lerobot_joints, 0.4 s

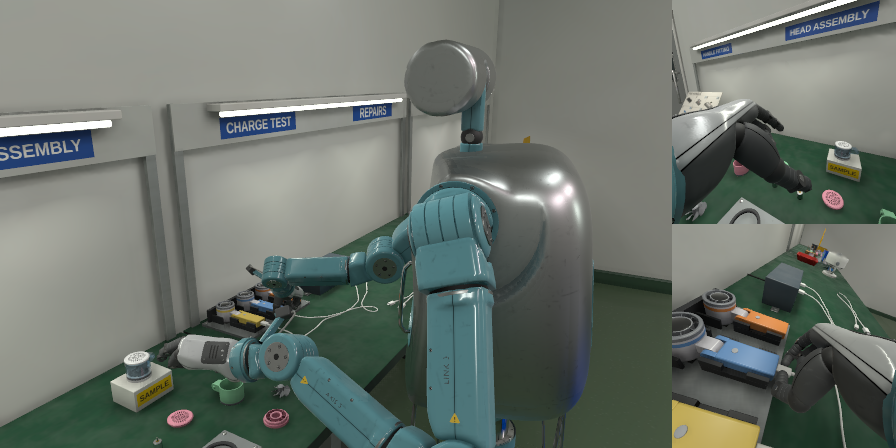R joints 44 -1 -17 49 -31 -92 133, 579 -290 24, 38 -11 -92, -36 -93 -4, 1, tips 16 35 106, 18 58 109, 6 45 63. L joints -12 31 1 132 3 -40 74, 468 277 207, 65 -44 -62, -74 -55 -39, 57, tips 15 3 125, 15 -96 125, 7 -44 74. Torso joints 362. Base. Camera -34 907 656, 34 -90 -26, -94 -34 -2
{"right_j1.pos": 43.8, "right_j2.pos": -1.2, "right_j3.pos": -16.6, "right_j4.pos": 49.1, "right_j5.pos": -31.0, "right_j6.pos": -91.7, "right_j7.pos": 133.1, "right_grip.pos": 1, "right_thumb_x.pos": 16.3, "right_thumb_y.pos": 34.8, "right_thumb_z.pos": 106.1, "right_index_x.pos": 18.5, "right_index_y.pos": 57.6, "right_index_z.pos": 108.6, "right_middle_x.pos": 6.5, "right_middle_y.pos": 44.7, "right_middle_z.pos": 62.6, "left_j1.pos": -11.7, "left_j2.pos": 31.1, "left_j3.pos": 1.3, "left_j4.pos": 131.7, "left_j5.pos": 2.8, "left_j6.pos": -39.7, "left_j7.pos": 73.6, "left_grip.pos": 60, "left_thumb_x.pos": 14.9, "left_thumb_y.pos": 2.6, "left_thumb_z.pos": 124.8, "left_index_x.pos": 15.0, "left_index_y.pos": -95.6, "left_index_z.pos": 125.4, "left_middle_x.pos": 6.6, "left_middle_y.pos": -43.7, "left_middle_z.pos": 74.4, "t1.pos": 361.8, "forward.pos": 0.0, "left.pos": 0.0, "turn_left.pos": 0.0}

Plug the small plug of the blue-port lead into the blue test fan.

{"right_j1.pos": 44.1, "right_j2.pos": -0.8, "right_j3.pos": -16.7, "right_j4.pos": 48.6, "right_j5.pos": -30.8, "right_j6.pos": -89.9, "right_j7.pos": 132.3, "right_grip.pos": 0, "right_thumb_x.pos": 24.3, "right_thumb_y.pos": 59.8, "right_thumb_z.pos": 90.1, "right_index_x.pos": 24.3, "right_index_y.pos": 33.8, "right_index_z.pos": 88.1, "right_middle_x.pos": 6.5, "right_middle_y.pos": 44.7, "right_middle_z.pos": 62.5, "left_j1.pos": -11.4, "left_j2.pos": 31.0, "left_j3.pos": 1.1, "left_j4.pos": 131.4, "left_j5.pos": 2.8, "left_j6.pos": -39.8, "left_j7.pos": 73.6, "left_grip.pos": 60, "left_thumb_x.pos": 14.9, "left_thumb_y.pos": 2.7, "left_thumb_z.pos": 124.7, "left_index_x.pos": 15.1, "left_index_y.pos": -95.5, "left_index_z.pos": 125.4, "left_middle_x.pos": 6.6, "left_middle_y.pos": -43.7, "left_middle_z.pos": 74.5, "t1.pos": 361.8, "forward.pos": 0.0, "left.pos": 0.0, "turn_left.pos": 0.0}
